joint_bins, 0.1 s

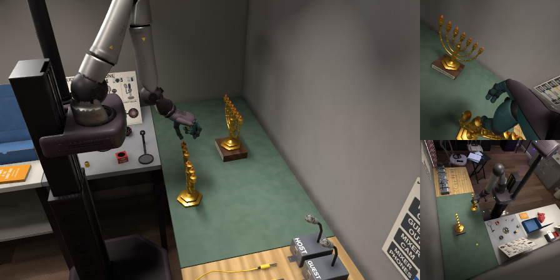R joints -29 37 -19 145 6 -39 17, 386 34 276, 7 -2 -100, 99 -10 7, 36, tips 15 21 124, 24 72 125, 6 73 125, -10 40 66, -21 39 60. Torso joints 884. Base. Camera 205 -1037 1024, 20 79 -58, 97 -24 0

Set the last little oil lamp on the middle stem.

115 124 128 122 137 138 122 96 128 128 128 128 128 128 128 128 128 128 128 128 128 128 128 128 128 128 128
